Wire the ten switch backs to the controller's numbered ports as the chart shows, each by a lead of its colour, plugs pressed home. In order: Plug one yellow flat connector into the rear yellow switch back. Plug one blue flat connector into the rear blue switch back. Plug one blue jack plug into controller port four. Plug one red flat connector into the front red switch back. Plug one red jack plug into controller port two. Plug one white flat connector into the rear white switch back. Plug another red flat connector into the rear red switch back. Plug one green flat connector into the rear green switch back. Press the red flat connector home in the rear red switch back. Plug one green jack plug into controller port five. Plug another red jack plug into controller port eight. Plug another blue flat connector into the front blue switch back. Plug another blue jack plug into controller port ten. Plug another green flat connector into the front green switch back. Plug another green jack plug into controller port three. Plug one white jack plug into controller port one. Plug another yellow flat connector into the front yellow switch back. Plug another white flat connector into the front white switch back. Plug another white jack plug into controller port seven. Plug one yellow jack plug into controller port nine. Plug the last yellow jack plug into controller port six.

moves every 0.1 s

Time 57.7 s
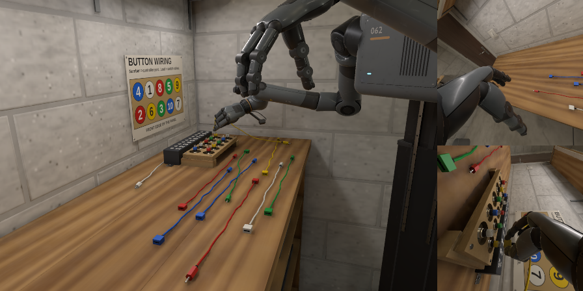C516 R496571574427561529448476418002t514534623i525561625m506545563r486543556e624542548 L521510370500600500592500539096t517513622i529394623m506393625r482393621e611512344

R501504500499502504500
R500504500499501503500
R500503500
R500503500498500501500
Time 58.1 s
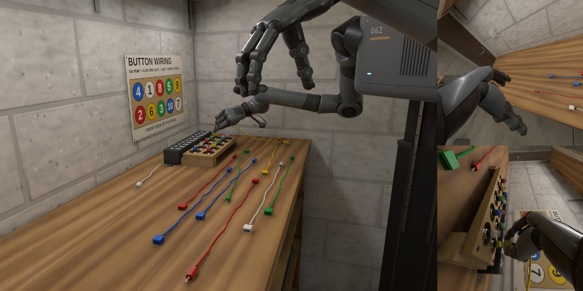C516 R496572574425559530447474419002t514534623i525561625m506545563r486543556e624544546 L521510370500600500592500539096t517513622i529394623m506393625r482393621e611512344

R500502500497500502500
R499502501496500503500
R499503501496500503500t504511497i499490497
R498503501496500502500t504513496i499487496
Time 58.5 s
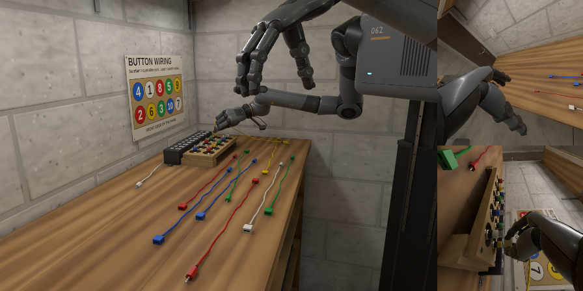C516 R496573574423558527448467421002t513534623i525561625m506545563r486543556e624545544 L521510370500600501592500539096t517513622i529394623m506393625r482393621e611512344

R498503501497499502500t505516495i499485495
R499504500498499501500t505518494i499483494
R499504500498500501500t506519493i499481492
R499504500t506521492i498479491
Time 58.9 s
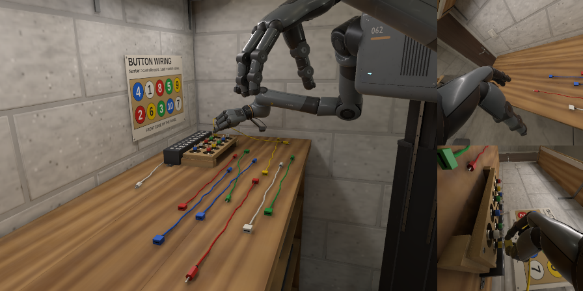C516 R496573574421557524449463422001t511536622i525561625m506545563r486543556e623546543 L521510370500600501592500539096t517513622i529394623m506393625r482393621e611512344

Rt507520493 L499500500
Rt508520493
hold
R499503501499500500500
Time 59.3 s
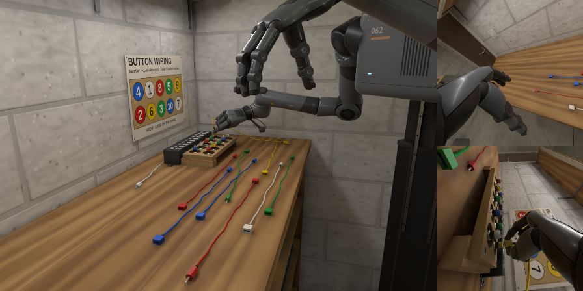C516 R496574574421557524450463422000t510536622i525561625m506545563r486543556e623546543 L521510370500600501592500539096t517513622i529394623m506393625r482393621e611512344

R499504502495500501500
R499506502490500502500
R499507502490500501500t510520493i498479491
R498508502493500500500
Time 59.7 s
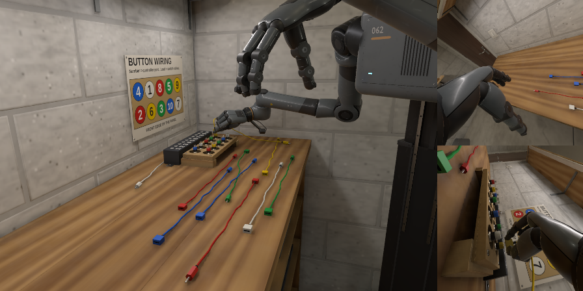C516 R496574574420557518450453427000t510537622i525561625m506545563r486543556e621547542 L521510369500600501592500539096t517513622i529394623m506393625r482393621e611512344

R497509501
R497510501497500500500
R497510501498500499500
R496510501
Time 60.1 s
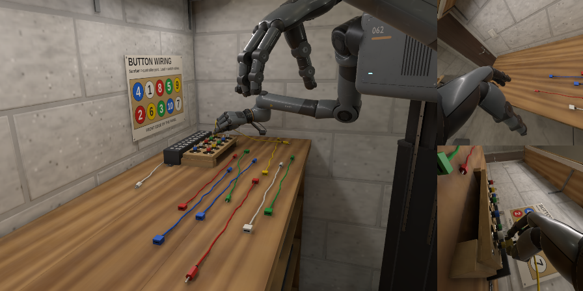C516 R496576574420557516451450429000t510537622i525561625m506545563r486543556e620548541 L521510369500600501592500539096t517513622i529394623m506393625r482393621e611512344

R496509501498499499500t512519493
R496508502495499499500
R495508502495500498500
R494508502496500497500
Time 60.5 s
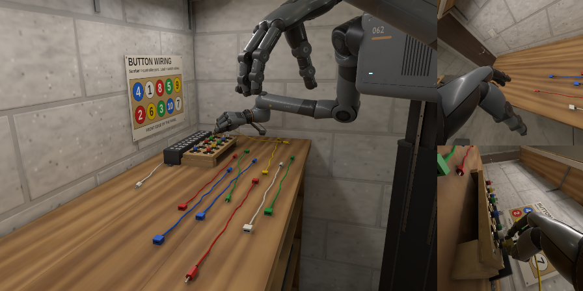C516 R496576575420558513451447431000t510538622i525561625m506545563r486543556e619548542 L522510369500600501592500539096t517513622i529394623m506393625r482393621e611512344

R494508501499500496500
R494507501502500495500
R494507501504500496500
R496507500504500498500t508518494
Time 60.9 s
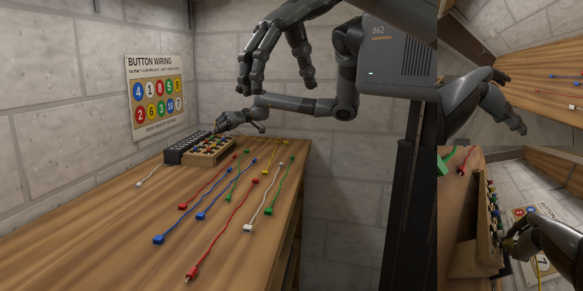C516 R496576575422561514449451430000t511537622i525561625m506545563r486543556e619547544 L522510369500600501592500539096t517513622i529394623m506393625r482393621e611512344

R498505500503500502500
R499503500502500505500
R500500500502500505500
R500498499503500503500
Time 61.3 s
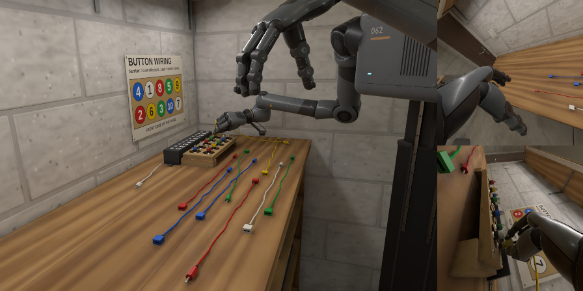C516 R496576575419557516451450428000t510537622i525561625m506545563r486543556e620548541 L521510369500600501592500539096t517513622i529394623m506393625r482393621e611512344

R500497499
R500498500501501501500 L500500501
hold
L500500500
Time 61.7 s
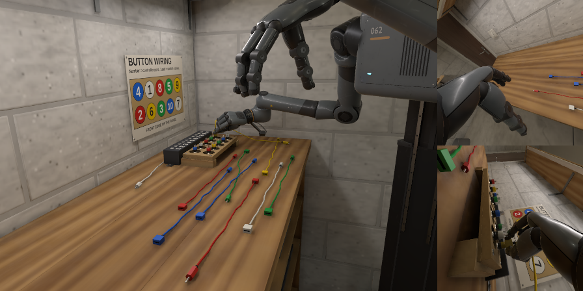C516 R496575574418555518451451427001t511536623i525560625m506545563r486543556e620548540 L521510370500600500592500539096t517513622i529394623m506393625r482393621e611512344

Rt507518494i499482493
Rt503508498i500492498
Rt500499500i500501500
Rt500499500
Rt500498500i500501500
Rt500498500i500501500
Rt500495500i500504500m500500501
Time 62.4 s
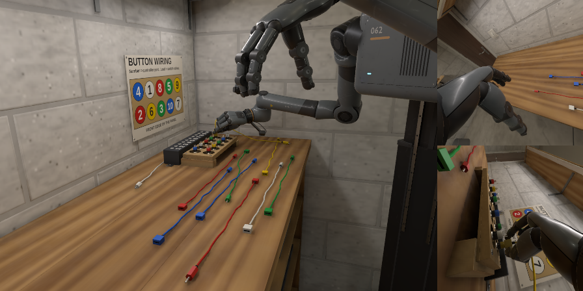C516 R496575575418555518451451427005t511533623i525563625m506545563r486543556e620548540 L521510370500600501592500539096t517513622i529394623m506393625r482393621e610512344

Rt503494500i501505499m500499505r500499504
Rt504495501m500498507r500497506
R500501499t504497501i500501500m500499507r500498507 L501500499
Rt503499500i500499500m500500506r500499505
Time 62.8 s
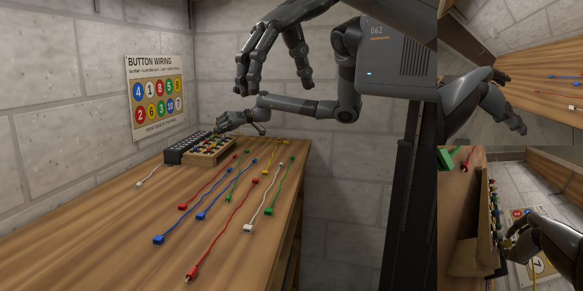C516 R496575575418555518451451428012t515527624i525568624m506543570r487540562e620548540 L521510370500600500592500539096t517513622i529394623m506393625r482393621e611512344

Rt502500500m500501504r500500504
Ri500499500m500501503
R501498500
R503497499m500500501r500500501
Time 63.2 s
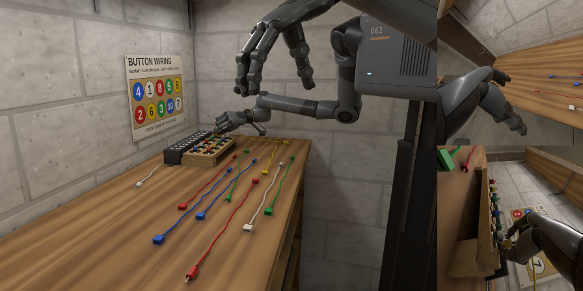C516 R496575574418555518451451428012t516526624i525566625m506544574r487540566e621548540 L521510370500600500592500539096t517513622i529394623m506393625r482393621e611512344

R507494499
R511491498
R513485497500499500500
R515479497e518492503
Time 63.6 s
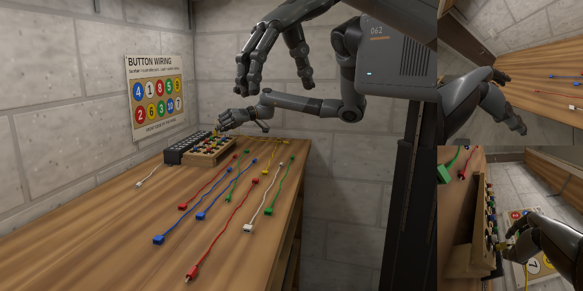C516 R500571573418555517452451427012t516527624i525566625m506544575r487540567e625547540 L521510370500600500592500539096t517513622i529394623m506393625r482393621e611512344

R514471496500500500500e520489504
R512465494
R506462489500502497500 L500500500
R498463482499503494500
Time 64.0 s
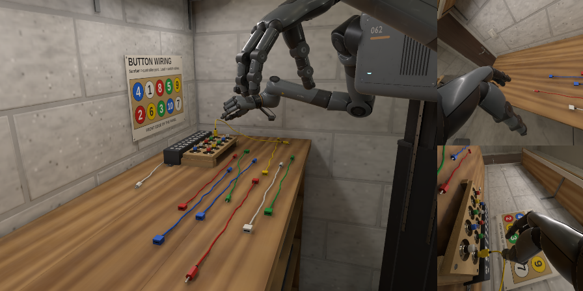C516 R505557571420557518450452428012t516527624i525566625m506544575r487540567e634542542 L521510370500600500592500539096t517513622i529394623m506393625r482393621e611512344

R488469472497505489500
R480477464495508485500e489496515
R474484456493511483500e468516500
R470491451491513481500e450528488
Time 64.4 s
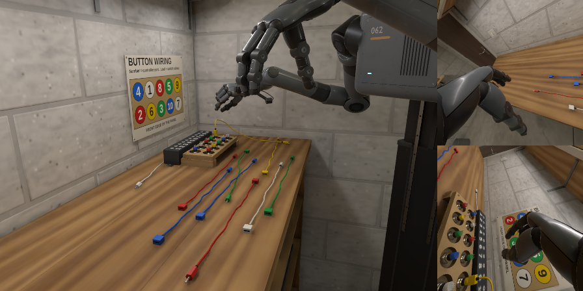C516 R500547558432570520437458435012t516527624i525566625m506544575r487540567e629541547 L521510370500600500592500539096t517513622i529394623m506393625r482393621e611512344

R468495449489514479500e437527485
R467497449487515479500e430521485
R467498448485515479500e428513484
R468497448483515480500e429506480
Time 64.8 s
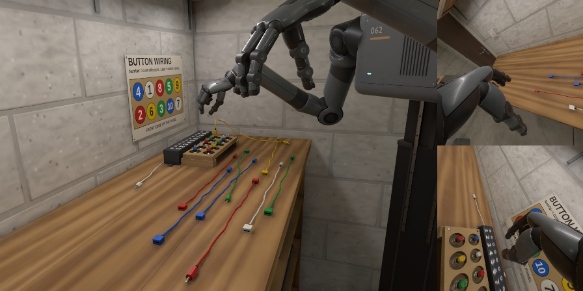C516 R487546535461591517415471456012t516527624i525566625m506544575r487540567e599550541 L521510370500600500592500539096t517513622i529394623m506393625r482393621e611512344

R468498449482515482500
R468500448481514483500
R469503448480513485500
R470508449480513487500
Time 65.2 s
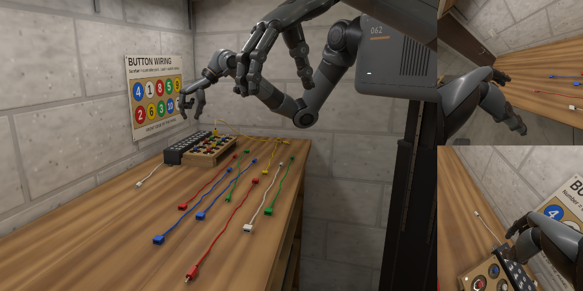C516 R472546510491599492402490484012t516527624i525566625m506544575r487540567e574549528 L521510370500600500592500539096t517513622i529394623m506393625r482393621e611512344

R471514451480512489500
R472519453481511491500
R472520453483510493500
R472520452485509495500
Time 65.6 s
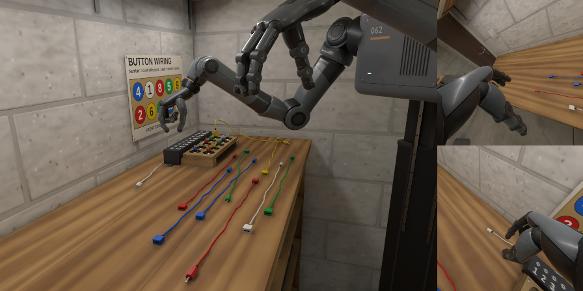C516 R461552490502595468400503501012t516527624i525566625m506544575r487540567e562547513 L521510370500600500592500539096t517513622i529394623m506393625r482393621e611512344

R475517455488507497500
R479512461492505498500
R484507471
R489503481498501501500
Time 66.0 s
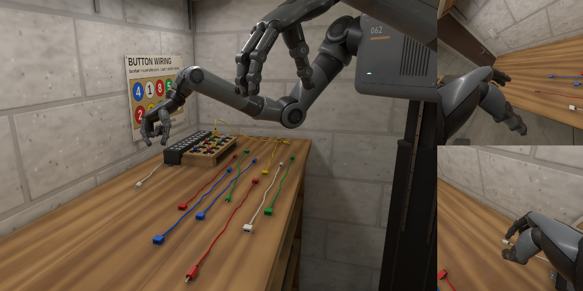C516 R450558470505588454401510509012t516527624i525566625m506544575r487540567e556543503 L521510369500600500592500539096t517513622i529394623m506393625r482393621e611512344

R494501491
hold
R500500500
hold
hold
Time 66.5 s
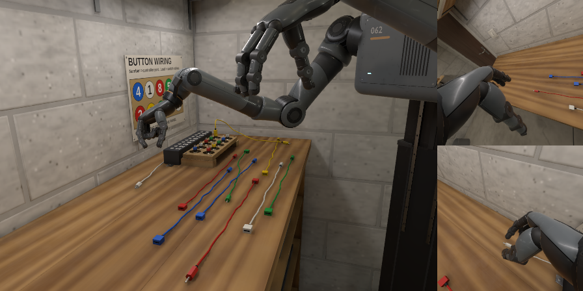C516 R449558468503588453401509509012t516527624i525566625m506544575r487540567e556543502 L521510370500600500592500539096t517513622i529394623m506393625r482393621e611512344

B499500503
B498500511
B496500523
R501499499 B494500536
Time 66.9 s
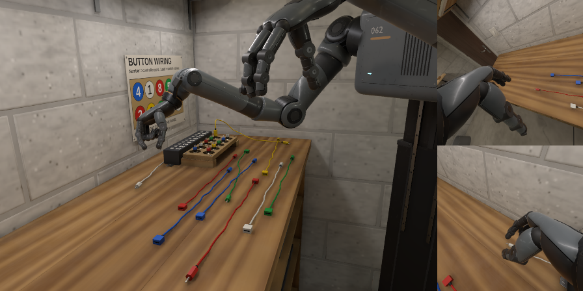C516 R449559463505588453401509506012t516527624i525566625m506544575r487540567e555543500 L524510367500600500591500542096t517513622i529394623m506393625r482393621e615512343

R502499497 L502500498 B491500547
L503499498 B489499556
L503499499 B488499563
R501499500 B487499569
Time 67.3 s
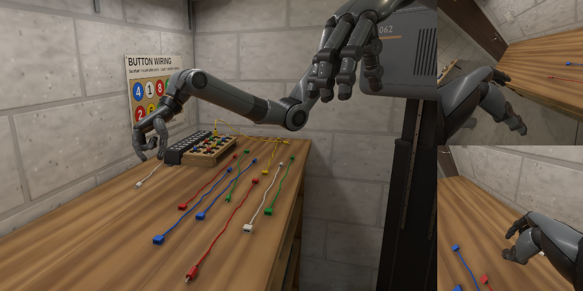C516 R456558433512588454401509490012t516527624i525566625m506544575r487540567e554543488 L545510351500600500583500556096t517513622i529394623m506393625r482393621e638512343

L500500500 B486499574
B486499577
L501500500 B485499579
R501499499 B485499579
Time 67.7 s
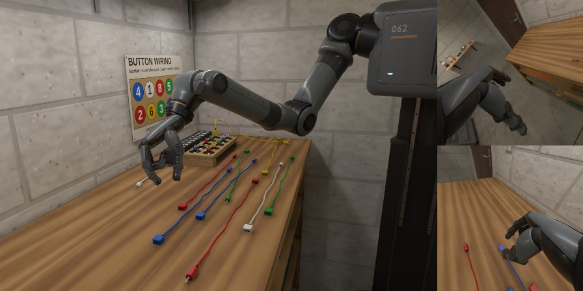C516 R470559400521588457405509471012t516527624i525566625m506544575r487540567e556543471 L574510337500600500570500571096t517513622i529394623m506393625r482393621e671512349

B486499577
B487499573
B487499567
R499501501 B488499559
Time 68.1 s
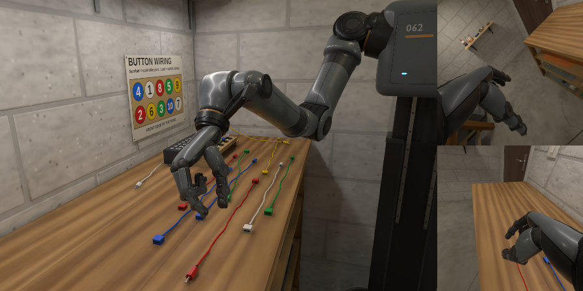C516 R497558363531588464415509448012t516527624i525566625m506544575r487540567e562543455 L613510328500600500551500586096t517513622i529394623m506393625r482393621e701512361

B490499551
R499500502 L499499501 B492499541
R498500501 L498500500 B494499531
B497500519
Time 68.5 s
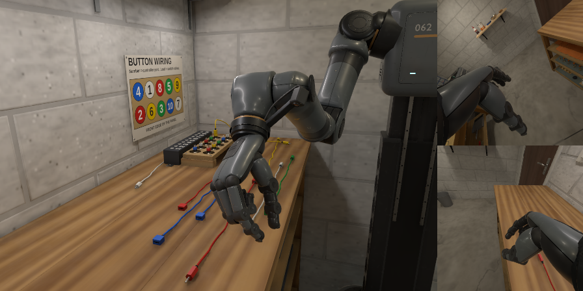C516 R513558348535588468422509438012t516527624i525566625m506544575r487540567e567543446 L633510327499600500540500592096t517513622i529394623m506393625r482393621e717512372

L498500500 B499500507
R498501501 L497500500 B505500498
B515499491
B528499485
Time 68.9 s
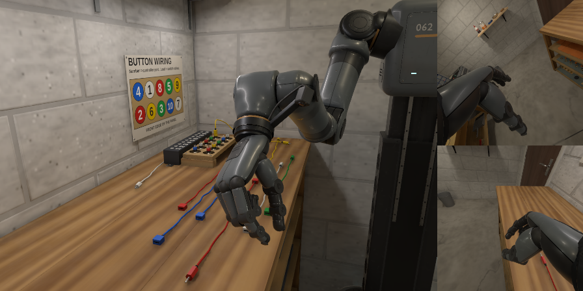C516 R513558346535588468423508437012t516527624i525566625m506544575r487540567e565543444 L634509326499600500539500592096t517513622i529394623m506393625r482393621e715512369

B538499481
B547499477
R498502498 B555498471
B559498468
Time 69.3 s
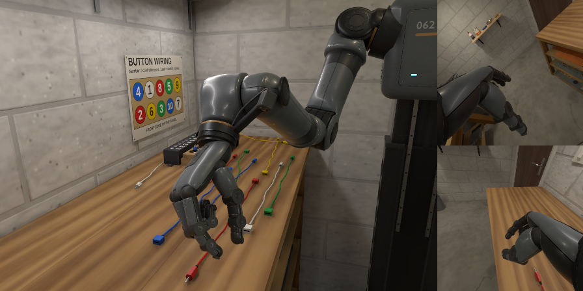C516 R496558338533588466418508443012t516527624i525566625m506544575r487540567e555543433 L614510309499600500545500589096t517513622i529394623m506393625r482393621e699512347

L497500500 B560498469
B560498469
B556498470
B551499473
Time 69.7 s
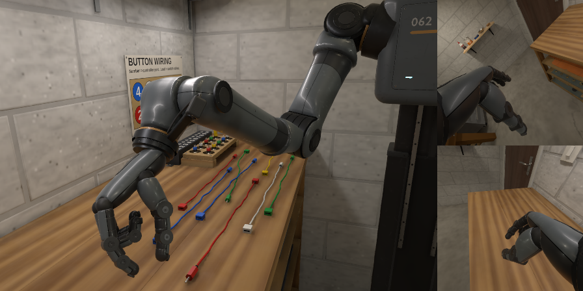C516 R471559331530588463413509451012t516527624i525566625m506544575r487540567e541543420 L586510290500600501554500584096t517513622i529394623m506393625r482393621e675512320

B543499478
B533499482
R502498502 L503498503 B522499488
B510500496
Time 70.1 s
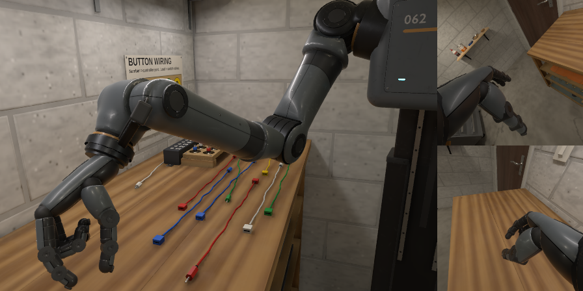C516 R458559327528588462411509456012t516527624i525566625m506544575r487540567e532543412 L570510281500600501559499581096t517513622i529394623m506393625r482393621e660512305

B502500495
B499500486
R502498501 B499500472
R498501501 B500500459
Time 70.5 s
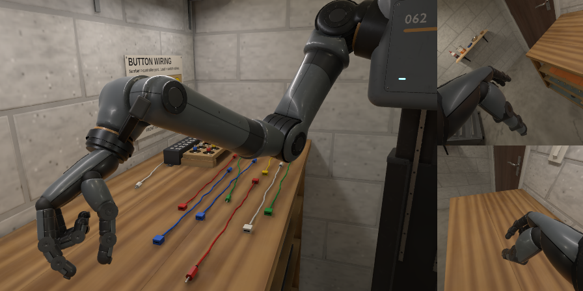C516 R456558330526588461410508458012t516527624i525566625m506544575r487540567e531543415 L568510281499600500560500580096t517513622i529394623m506393625r482393621e657512304

R496502502 L495501500 B500500449
B500500442
L500499502 B500500436
B500500430
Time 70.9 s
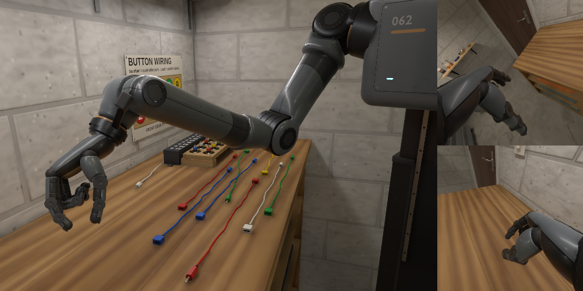C516 R442558362519588457404509475012t516527624i525566625m506544575r487540567e531543430 L543510294500600501574500568096t517513622i529394623m506393625r482393621e636512300

R501499501 L501499501 B500500426
B500500422
R499501501 B500500420
L499500501 B499500421
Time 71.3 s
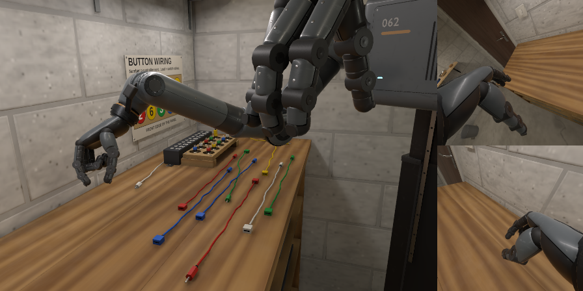C516 R433558406509588453400509498012t516527624i525566625m506544575r487540567e536543452 L515510316500600501587500549096t517513622i529394623m506393625r482393621e608512300

B499500424
B500499427
B500499432
L500500499 B500499440
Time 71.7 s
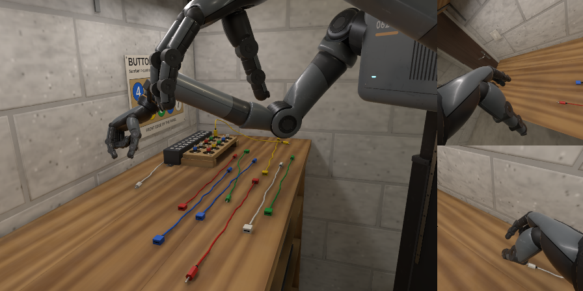C516 R435558448498588452402509520012t516527624i525566625m506544575r487540567e545543470 L495510343500600500596500529096t517513622i529394623m506393625r482393621e581512307

B500499448
B500499458
R501499498 B499499468
L501500498 B499499479
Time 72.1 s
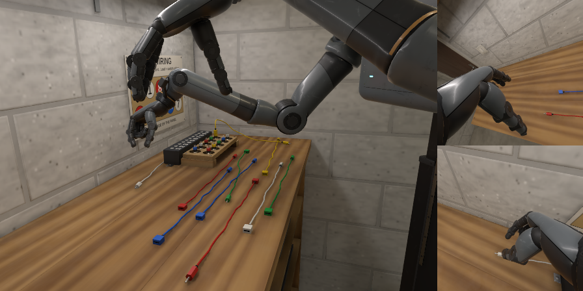C516 R440558473492588453406509533012t516527624i525566625m506544575r487540567e552543480 L486510361500600500599500516096t517513622i529394623m506393625r482393621e567512314

R500499498 B500499490
R499500498 L501500498
R499500498
hold
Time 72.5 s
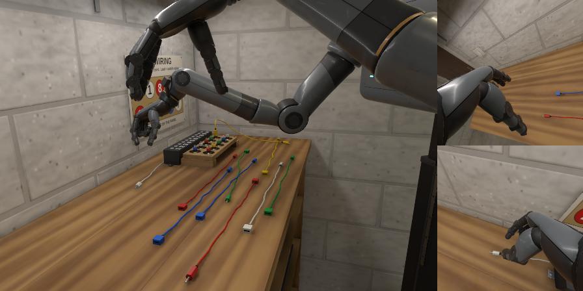C516 R441558476491588453407509534012t516527624i525566625m506544575r487540567e553543481 L485510363500600500599500514096t517513622i529394623m506393625r482393621e565512314

hold
hold
hold
hold
